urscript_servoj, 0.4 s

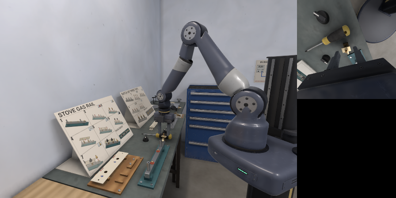R joints 62 45 101 0 34 -100, 249 -351 63, 0 0 -100, -62 79 -1, 44. Torso joints 546. Base. Camera 631 390 438, -36 -91 -20, -93 37 -2
servoj([1.0787, 0.7774, 1.7704, 0.0034, 0.5886, -1.7471])
rq_move(152)
set_torso([0.546])
set_base([0.000, 0.000, 0.0000])

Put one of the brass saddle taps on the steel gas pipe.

servoj([1.0786, 0.8249, 1.7642, 0.0036, 0.5476, -1.7432])
